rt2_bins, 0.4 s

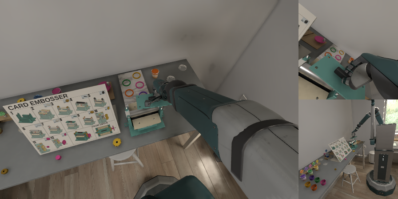R 155 538 1073, -5 4 -100, 28 96 3, 8, tips 14 35 124, 22 58 125, 5 58 125. Base. Head 64 58. Camera -30 235 1618, 23 48 -85, 90 -43 0

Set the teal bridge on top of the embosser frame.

0 120 130 126 128 128 132 255 128 128 128 128 128 128 128 128 128 128 128 128 128 128
